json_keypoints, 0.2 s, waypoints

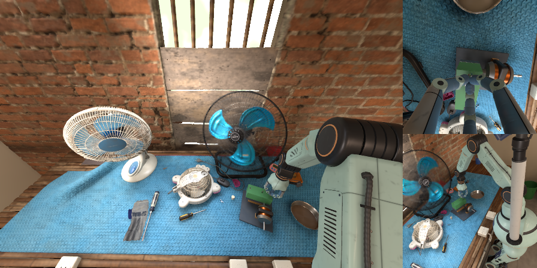R 454 -171 866, 0 0 -100, -73 68 0, 0, tips 0 -10 146, 6 4 145, -6 4 145. Base. Camera 57 211 1569, 80 1 -60, 1 -100 0
{"arm": {"points": [454.7, -171.4, 985.8, 461.7, -177.9, 865.8, 447.1, -164.2, 865.9], "thumb": [0.0, -9.7, 145.7], "index": [5.9, 3.7, 144.9], "middle": [-6.1, 3.7, 145.1]}, "base": [0.0, 0.0, 0.000]}

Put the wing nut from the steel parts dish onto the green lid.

{"arm": {"points": [454.4, -171.3, 976.2, 461.4, -177.9, 856.1, 446.8, -164.2, 856.2], "thumb": [0.0, -0.9, 141.6], "index": [-4.1, -2.4, 138.8], "middle": [3.0, -2.4, 139.2]}, "base": [-0.8, 0.0, 0.000]}
